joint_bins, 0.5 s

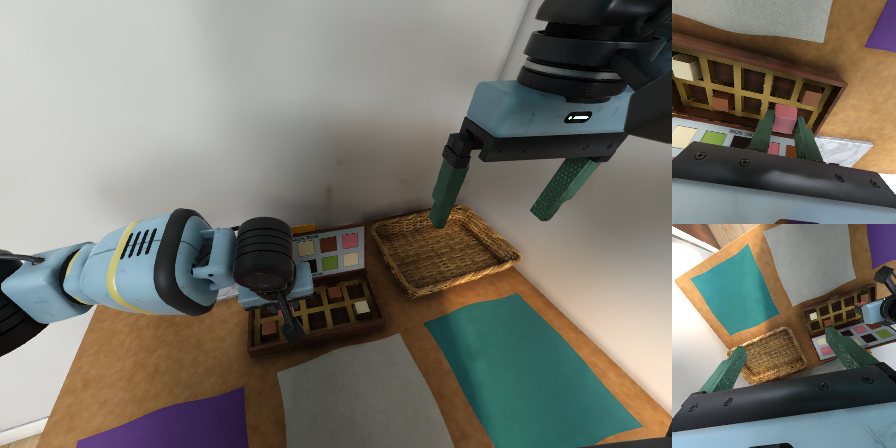R joints 132 44 -65 116 -64 115 -99, 384 -197 357, 0 0 -100, 0 100 0, 110. L joints 105 25 -86 115 66 -95 96, 450 67 89, 21 3 -98, -13 99 1, 28. Torso joints 397. Base. Head -6 43. Camera 200 -8 527, 73 -7 -68, -10 -99 0

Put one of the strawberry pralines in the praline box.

128 128 128 128 128 128 128 255 130 69 127 62 126 130 122 63 128 128 128 128 128 128
